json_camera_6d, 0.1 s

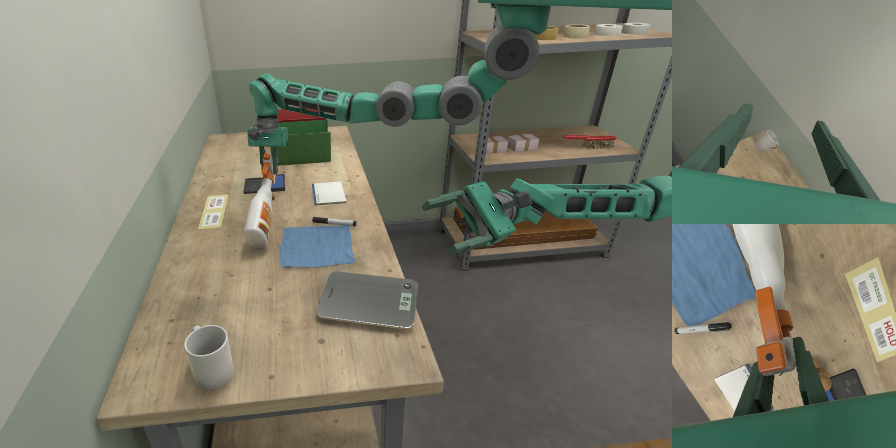R -200 -150 1366, 1 95 30, -99 -2 10, 24. L 185 4 790, -83 21 -51, -42 -85 33, 80. Base. Camera 712, -3 -85 -52
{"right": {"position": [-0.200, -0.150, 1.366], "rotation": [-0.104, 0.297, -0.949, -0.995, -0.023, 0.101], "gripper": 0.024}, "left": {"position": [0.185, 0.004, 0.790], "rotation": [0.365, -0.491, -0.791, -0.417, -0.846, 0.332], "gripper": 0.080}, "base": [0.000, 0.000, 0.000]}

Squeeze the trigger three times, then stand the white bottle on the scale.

{"right": {"position": [-0.205, -0.162, 1.329], "rotation": [-0.104, 0.258, -0.960, -0.995, -0.024, 0.101], "gripper": 0.021}, "left": {"position": [0.184, 0.004, 0.790], "rotation": [0.366, -0.491, -0.791, -0.416, -0.846, 0.332], "gripper": 0.080}, "base": [0.000, 0.000, 0.000]}
